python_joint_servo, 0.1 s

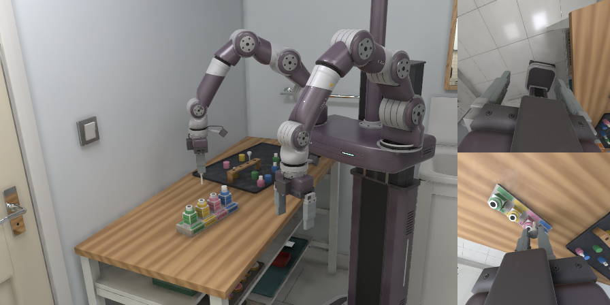R joints 22 37 15 95 -1 33 5, 451 -347 192, 0 -1 -100, -43 -90 1, 19. L joints -2 30 24 88 0 38 2, 482 172 212, 0 0 -100, 0 -100 0, 94. Torso joints 802. Base. Camera 1182 909 742, -53 -78 -32, -82 58 -5
right.servo_j([0.381, 0.641, 0.262, 1.657, -0.018, 0.577, 0.082])
right.gripper.move(0.019)
left.servo_j([-0.039, 0.518, 0.424, 1.538, -0.003, 0.662, 0.042])
left.gripper.move(0.094)
torso.move(0.802)
base.move(0.000, 0.000, 0.000)

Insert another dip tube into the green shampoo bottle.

right.servo_j([0.274, 0.748, 0.216, 1.510, -0.003, 0.657, 0.042])
right.gripper.move(0.015)
left.servo_j([-0.039, 0.517, 0.424, 1.538, -0.002, 0.662, 0.040])
